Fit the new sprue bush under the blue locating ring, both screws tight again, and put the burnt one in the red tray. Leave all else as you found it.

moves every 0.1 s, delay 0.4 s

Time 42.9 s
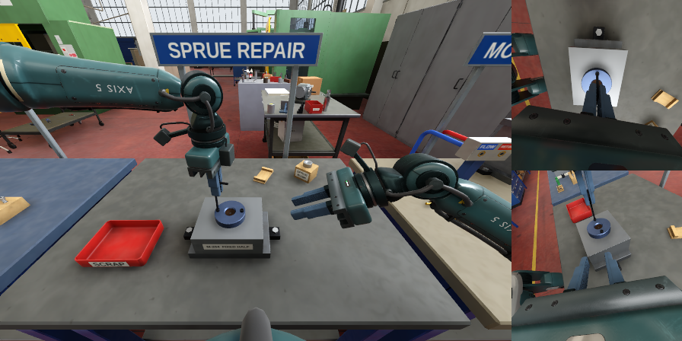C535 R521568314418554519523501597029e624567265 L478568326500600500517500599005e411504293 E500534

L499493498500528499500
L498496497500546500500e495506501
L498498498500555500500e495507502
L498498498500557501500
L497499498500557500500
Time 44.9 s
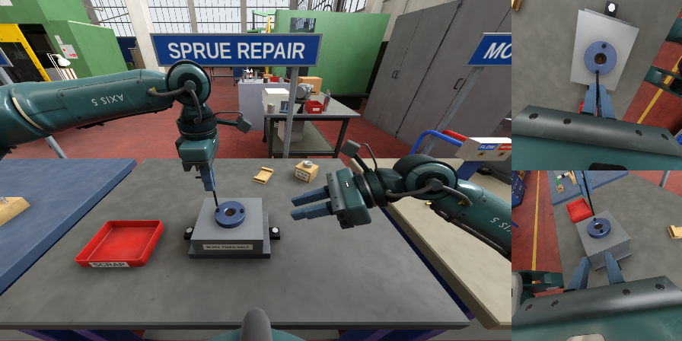C535 R521569314418554519523501597029e624567265 L475565326501600500491500400005e406520297 E500534

L504500502500558501500e505505504
L503500501500558500500e504504503
L503500500500557500500
L504500499500557500500
L504500499500558501500
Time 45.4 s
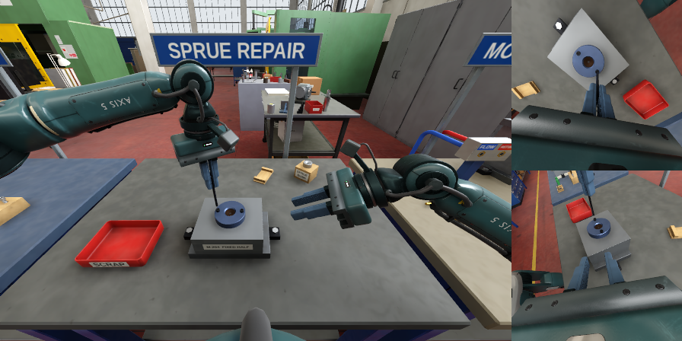C535 R521568314418554519523501597029e624567265 L476565328500600500406500466005e408525300 E500534

L503500498500554501500
L501500498500536500500
L500501499500516500500
hold
hold
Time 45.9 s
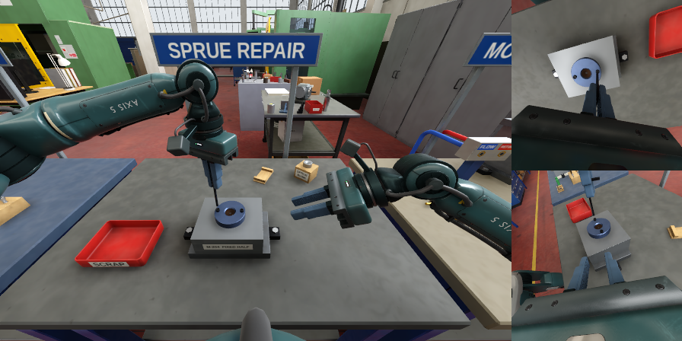C535 R521568314418554519523501597029e624567265 L478564328500600500423500564005e410528302 E500534

hold
L500504500500498500500
L500509500500496500500
L500510500
L500508500500497500500
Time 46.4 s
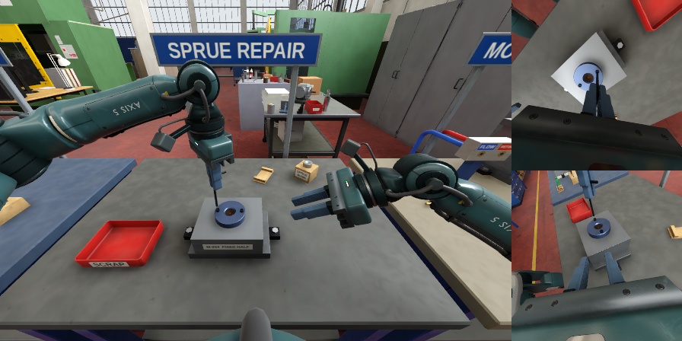C535 R521568314418554519523501597029e624567265 L478565327500600500439500579005e410529302 E500534

L500505501500486500500e498499499
L499503501500473500500e497496498
L498502502500459499500
L497500501500450499500
L497500501500446500500
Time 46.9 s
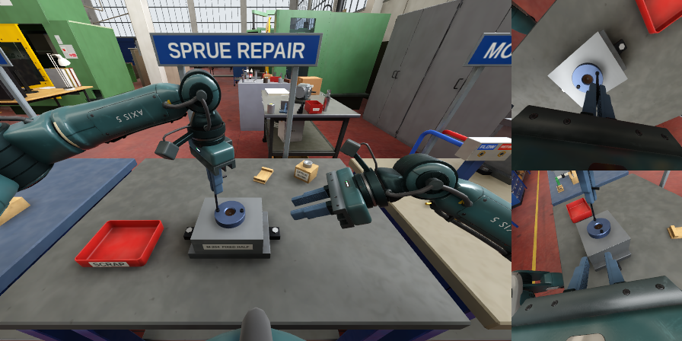C535 R521568314418554519523501597029e624567265 L478568327500600500434500575005e409530302 E500534

L497500500500446500500e497493497
L497500500500445500500
L497500499500445500500
L497500498500445500500
L498500498500445500500e496493496
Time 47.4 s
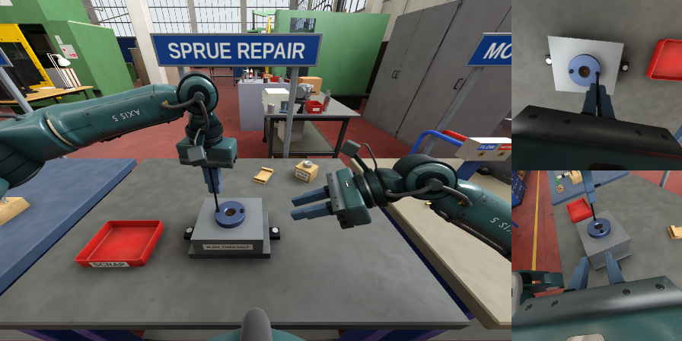C535 R521569314418554519523501597029e624567265 L476569328500600500400500495005e408528300 E500534

L498500497500445499500
L499500497500445500500
L500500497500445500500e498490496
L500500496500445500500
L501500496500445499500
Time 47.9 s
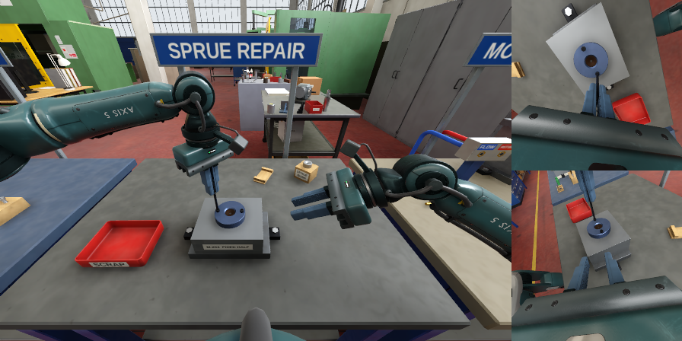C535 R521569314418554519523501597029e624567265 L475569327500600500450500414005e406524299 E500534

L501500497500445499500
L502500497500444500500
L503500498500445500500
L503500498500445500500e504489498
L503500499500445499500
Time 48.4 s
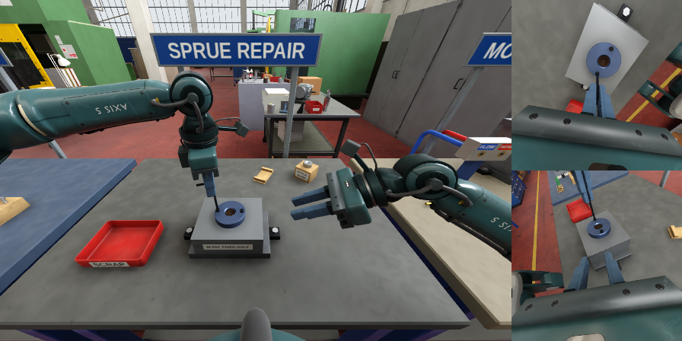C535 R521568314418554519523501597029e624567265 L475569325500600500545500411005e405520297 E500534

L504500499500445500500
L504500500500445500500
L504500501500445500500e505487497
L503500501500444499500
L503500502501445499500
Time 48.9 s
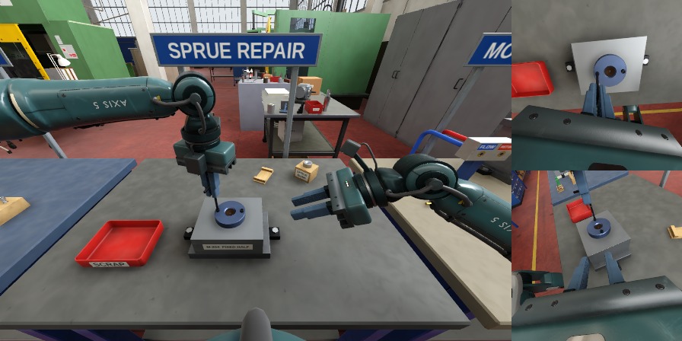C535 R521568314418554519523501597029e624567265 L476569324500600500599500489005e407516296 E500534

L503500502500445500500
L502500503500445500500
L502500503500449500500
L501500502500467499500
hold
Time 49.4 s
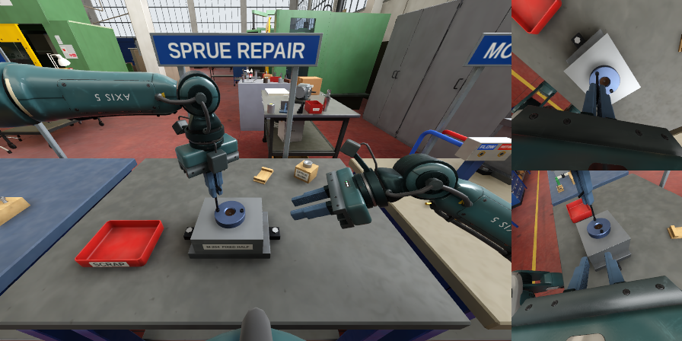C535 R521568314418554519523501597029e624567265 L478568325500600500564500577005e409510295 E500534

L500500500500498500500
hold
hold
L500496500500503499500
L500493500500510499500
